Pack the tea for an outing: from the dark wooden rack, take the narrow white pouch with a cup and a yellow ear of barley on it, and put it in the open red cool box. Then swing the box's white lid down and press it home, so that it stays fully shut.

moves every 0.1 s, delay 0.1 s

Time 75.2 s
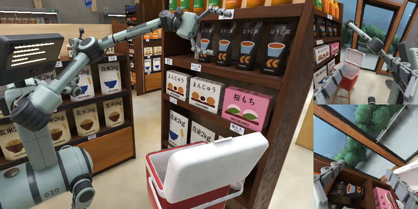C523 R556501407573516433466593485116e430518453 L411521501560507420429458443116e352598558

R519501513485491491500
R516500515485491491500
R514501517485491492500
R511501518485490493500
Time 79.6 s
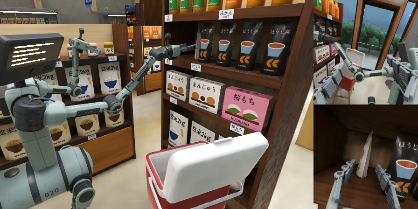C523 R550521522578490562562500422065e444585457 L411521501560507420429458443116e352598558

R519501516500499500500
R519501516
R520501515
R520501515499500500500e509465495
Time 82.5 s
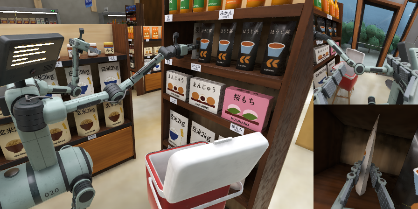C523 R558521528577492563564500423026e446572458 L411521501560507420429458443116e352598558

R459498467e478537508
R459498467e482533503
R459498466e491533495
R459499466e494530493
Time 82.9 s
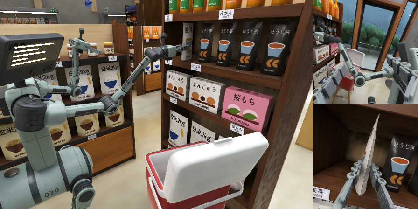C523 R537521513577491563563500423026e436593461 L411521501560507420429458443116e352598558

R460499466e498527489
R462503465499500502500e499522490
R466509461497501505500e496516494
R478519461494502509500
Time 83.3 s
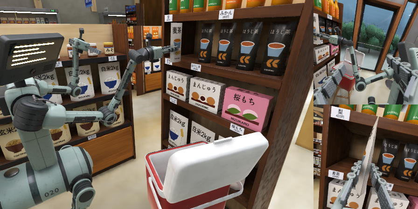C523 R519523497578494563563501422026e434604457 L411521501560507420429458443116e352598558

R491527461492502513500
R502534463491503515500
R508536466490503516500
R510536468490504517500e517497490
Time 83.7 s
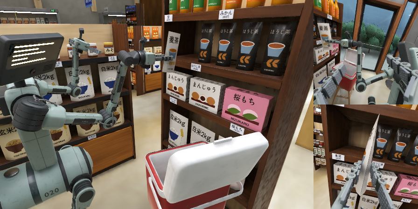C523 R515533483579512560560504420026e435604456 L411521501560507420429458443116e352598558

R510535468490504516500e514494493
R510535468490504516500e511493496
R509536468490504516500e513494492
R509536468490504516500
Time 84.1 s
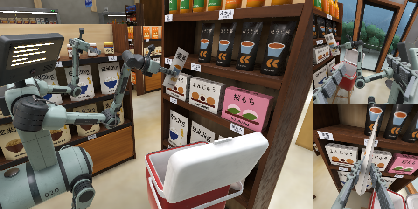C523 R519549469575540552555507416026e441602453 L411521501560507420429458443116e352598558

R509535468490503516500e513493492
R509535467490504516500e502484507
R509535468490504516500e492475520
R507535470490504516500e491470521
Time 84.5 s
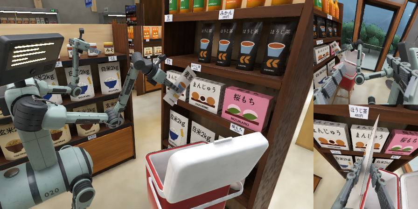C523 R523565454565564541548508413026e445599451 L411521501560507420429458443116e352598558

R507535469490504516500e498474512
R508535468489504516500e504483503
R508535468489504515500e510487496
R508535468490504515500e512493492
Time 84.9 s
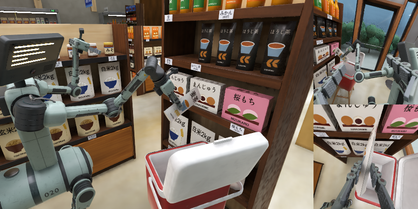C523 R525581440547583529542507409026e444588457 L411521501560507420429458443116e352598558

R508536468490504515500e515496488
R509540468490504515500e512496490
R508544471491503514500e508493494
R506545477493502511500e504493498
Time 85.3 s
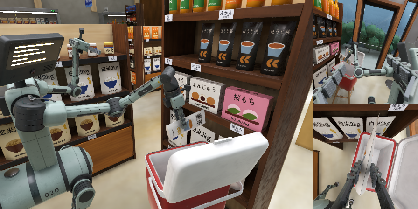C523 R529598426526596514535504406026e450585452 L411521501560507420429458443116e352598558

R504545481494502508500e502503497
R503544486495502506500e501513495
R503544490496501504500
R502543494498501503500
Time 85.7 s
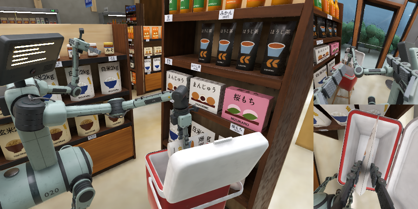C523 R530618417511599505532501405026e451586450 L411521501560507420429458443116e352598558

R501543496499501502500
R500544498
R500544500
R500543500
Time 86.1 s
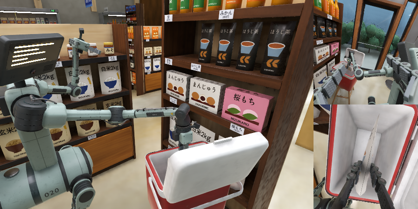C523 R531640415508600503531500405026e449597447 L411521501560507420429458443116e352598558

R500542500
R500535500
R500526500
R500514500
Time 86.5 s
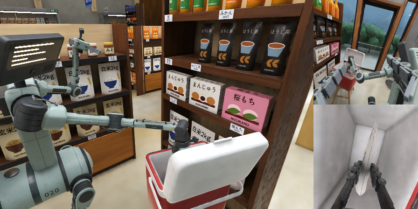C523 R531656415508600503531500405026e447603446 L411521501560507420429458443116e352598558

hold
R499500500
hold
hold
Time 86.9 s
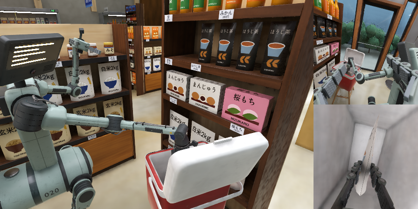C523 R531660415508600503531500405026e447605445 L411521501560507420429458443116e352598558

R500502500 L500503500
R500508500e500508500 L500509500e500509500
R500516500e500516500 L500516500e501516500
R500522500e500521500 L501522501e500522500
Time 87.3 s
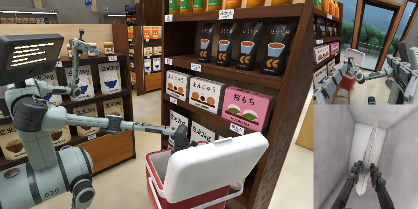C523 R531662415508600503531500405026e447606445 L411522501560507420429458443116e352600558

R500525500e500522499 L500526500e498526499
R500523500e500522500 L499524500e498524499
R500521500e500521500 L500522500e499522500
R500519500e500520500 L500520500e500520500
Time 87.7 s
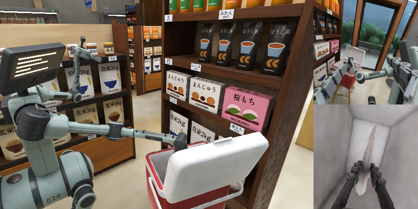C523 R531672415508600503531500405026e447616445 L411533501560507420429458443116e351611557

R500519500e500520500 L500519500e501519500
R500519500e500520500 L500519500e501519500
R500519500e500520500 L500520500e500520500
R500518500e500519500 L500519500e500519500
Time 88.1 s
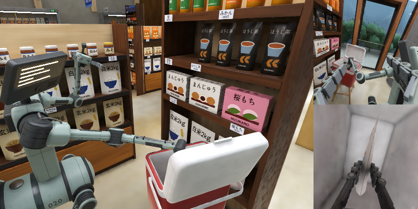C523 R531681415508600503531500405026e447625445 L411542501560507420429458443116e351619557

R500518500e500518500 L500518500e500518500
R500516500e500517501 L500516500e501516501
R500510500e501514502 L500510500e503511502
hold
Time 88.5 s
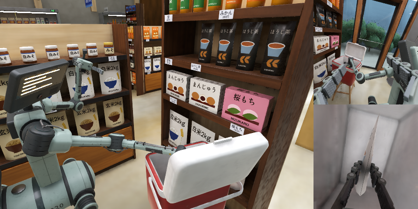C523 R531690415508600503531500405026e447635445 L411551501560507420429458443116e352628558

hold
hold
hold
L500501500
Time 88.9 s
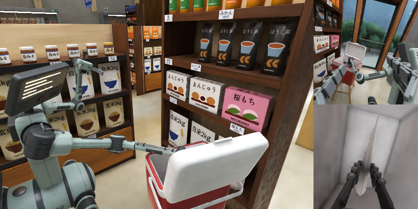C523 R531690415508600503531500405026e447635445 L411551501560507420429458443116e352628558

hold
R500502500
R500503500500500500540
R500502500500500500540
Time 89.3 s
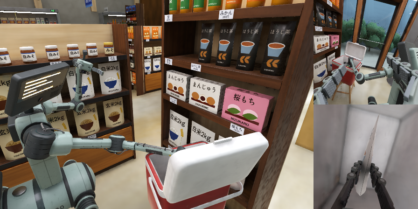C523 R531691415508600503531500405026e447635445 L411551501560507420429458443116e352628558

R500500499500500500540
R500500499500500500540
R500500500500500500540
R500500500500500500540
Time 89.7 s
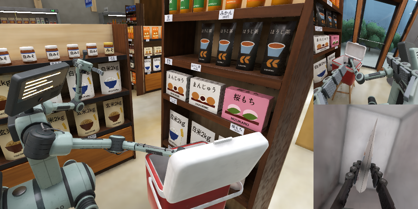C523 R531691415508600503531500405042e447635445 L411551501560507420429458443116e352628558

R500500500500500500530
hold
hold
hold
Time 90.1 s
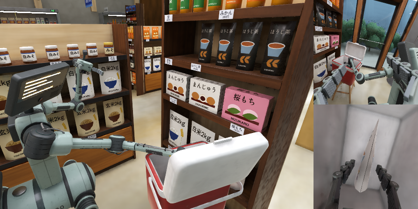C523 R531691415508600503531500405072e447635445 L411551501560507420429458443116e352628558

R500496500
R499485500
R498472500
R496460499
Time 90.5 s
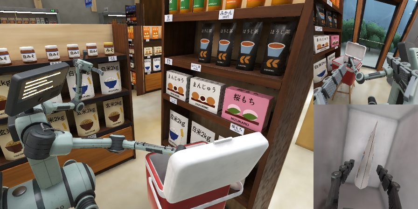C523 R530686415508600503531500405072e447634446 L411551501560507420429458443116e352628558

R496451498
R496448498
R496447499
R496446499e507470506
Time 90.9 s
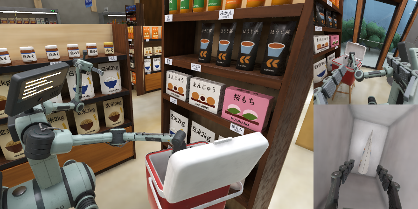C523 R529665415509600503531500405072e449626449 L411551501560507420429458443116e352628558

R497446497500500500500e506462508
R498447497501500499500e504454509
R499447496502500498463e504452506
R501446496503500497500e503450503
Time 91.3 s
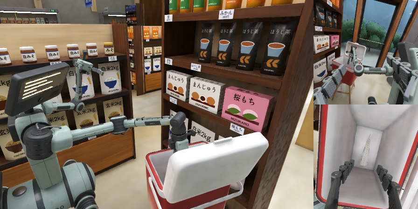C523 R527641414510599504531501405072e451610452 L411551501560507420429458443116e352628558

R502446495504501496500e500449501
R504447494504501495500e500451497
R505447493505501494500e500453493
R506447493506501493500e498454491
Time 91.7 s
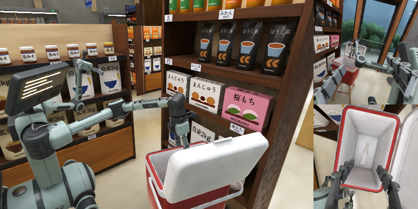C523 R528617411517598510530504405070e452588452 L411551501560507420429458443116e352628558

R507447493506501492500e499459488
R507447493506501492500e496457486
R507448492506502493500e495458484
R507447491506502492500e498464481
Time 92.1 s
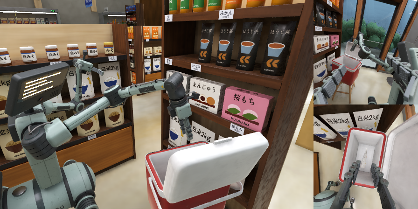C523 R531591407530594519529510405035e450564445 L411551501560507420429458443116e352628558

R508449487506501492500e500470478
R511453479507501491500
R513459471508502490500
R516469462509502490500
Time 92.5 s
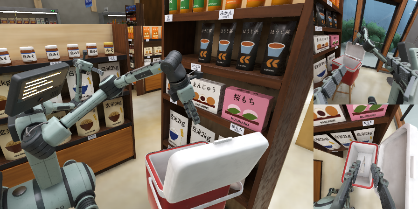C523 R536570398542586527529516405035e451552433 L411551501560507420429458443116e352628558

R518480456508501490500
R519490451508501490500
R518496451507502491500e511491461
R517499453507502492500
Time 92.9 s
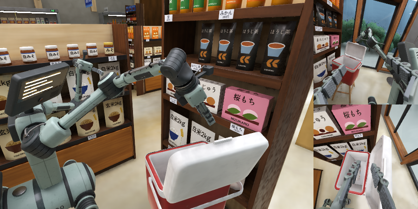C523 R542564380553577535530522407035e455548420 L411551501560507420429458443116e352629558

R515499459506501493500
R511500468504501494500
R507499480502501496500
R503499492
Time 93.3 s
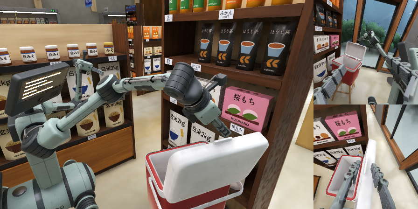C523 R547564363561569540531526408035e459546402 L411551501560507420429458443116e352629558

hold
hold
hold
hold
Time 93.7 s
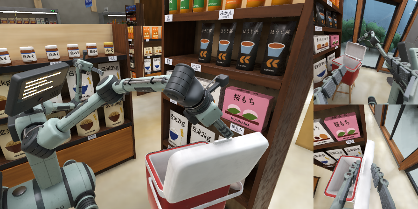C523 R547564362561569539530526408035e459546402 L411551501560507420429458443116e352628558

R503509504500500500489
R505519508
R507524510
R507522510
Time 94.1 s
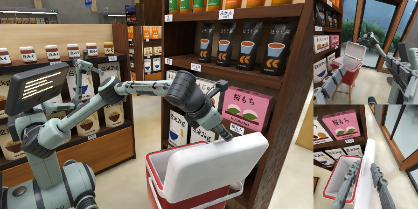C523 R549571365561569539530526408024e460549405 L411551501560507420429458443116e352628558

R504515509
R502509507499500499500
R500503506498500499500
R498501507498500499500e496498510
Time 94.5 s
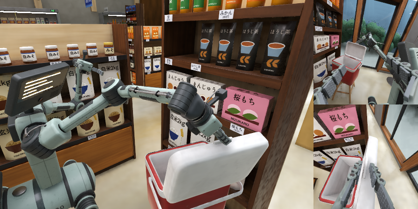C523 R551575368562568539531524408024e461552410 L411551501560507420429458443116e352628558

R494497515495500498500
R491495523491500497489
R487494535487500496500
R484496543485500495500
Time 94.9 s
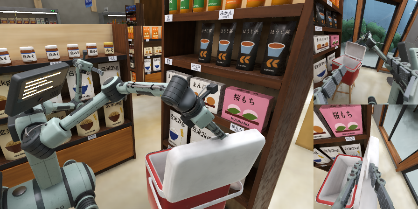C523 R547573378565570530531511406024e456553425 L411551501560507420429458443116e352628558

R483499548483500494500
R482502548483499494500e468523559
R482506548483499494500e464527555
R483510546483500494500
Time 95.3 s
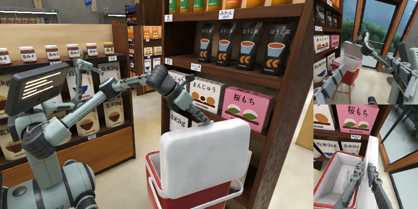C523 R540574399572569511531483406013e444563451 L411551501560507420429458443116e352628558

R485513541484500495500e471544541
R487514535486500495500e485561530
R488517533487500495500e497580518
R488521535486499495500e500590507 Le500499500
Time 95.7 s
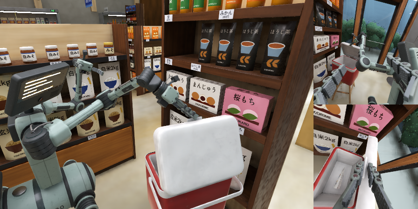C523 R534580416577564495528460413013e436589466 L411551501560507420429458443116e352628558

R488524536486499495500e495587499
R488528536485499494500e489581492
R488532536484499494500e484578486
R489536534483499494500e484574478
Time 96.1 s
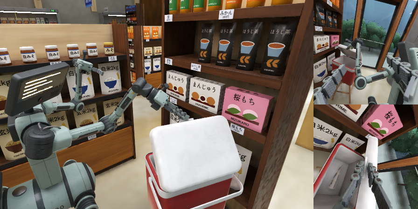C523 R530590430582556484525441423013e433617465 L411551501560507420429458443116e352628558

R490539531483499493500e487571469
R491542528483499493500e490566460
R492544525483500494500e495559451
R493546521483500494500e498551448
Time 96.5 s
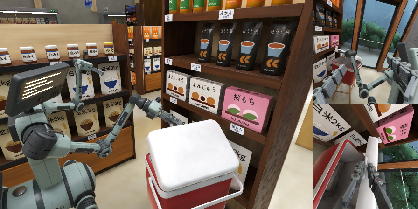C523 R525607444586542472519421442013e425648453 L411551501560507420429458443116e352628558

R494547517483499494487e491541455
R496546513484499494500e484532464
R497542509485499494500e484525470
R499534506488499495500
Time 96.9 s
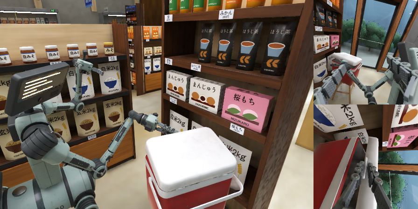C523 R523629452590524463511406467009e418669431 L411551501560507420429458443116e352628558

R500524503492500497500
R500516501494500498500e500507485
R500512500496500498500e504505485
R500511500497500499500e502504488
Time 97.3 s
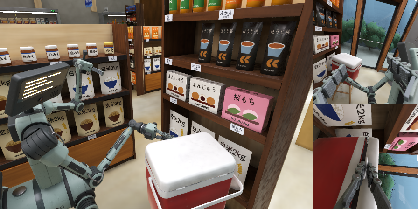C523 R522638453591516461508403477008e417673425 L411551501560507420429458443116e352628558

R500510500497500499500
R500510500497500498500
R500509500498499498500
hold
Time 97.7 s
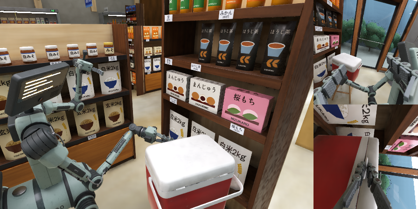C523 R522641454591512461506402483008e417674422 L411551501560507420429458443116e352628558

hold
R500501500500500500500
hold
hold
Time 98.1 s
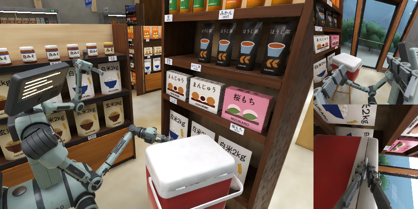C523 R522641454592511461505401484008e417675421 L411551501560507420429458443116e352628558

hold
hold
R500500500500500500500
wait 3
R500500500501500500527
hold
hold
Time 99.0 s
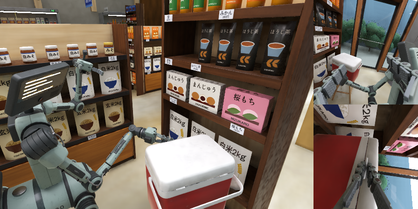C523 R522641454592511461505401485008e417675420 L411551501560507420429458443116e352628558

hold
hold
hold
hold
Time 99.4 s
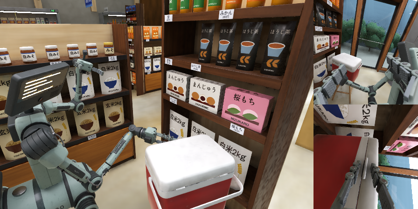C523 R522641454592511462505401484035e417675421 L411551501560507420429458443116e352628558

hold
R497500501
R489502504502501501500
R480500507502501501540e492502503
R469493509501500501540e495502498
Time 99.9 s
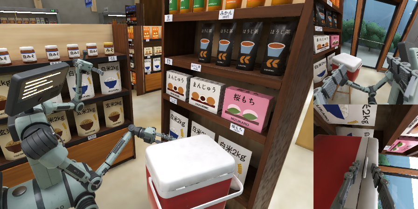C523 R520642454591512461505402483035e415675421 L411551501560507420429458443116e352628558

R464485506500500500540e499502496
R464475499500500500540e500501498
R468469493500501500540e502499501
R471467491500501500540e504497503
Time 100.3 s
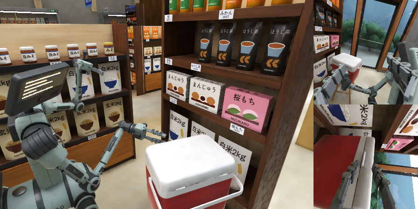C523 R506635457592512462506402482047e414676420 L411551501560507420429458443116e352629558

R476470491500500500540e503497505
R482477493500500500540
R488484495499501500536
R495492498
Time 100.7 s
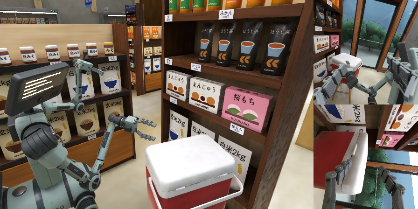C523 R495623454592513462506402482091e414675422 L411551501560507420429458443116e352628558

hold
hold
hold
hold
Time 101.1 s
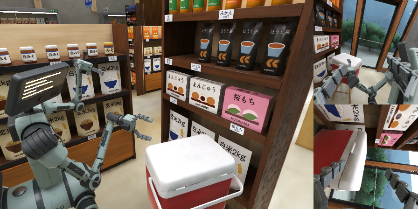C523 R493621453591513461506402483116e414675423 L411551501560507420429458443116e352628558

hold
hold
hold
hold
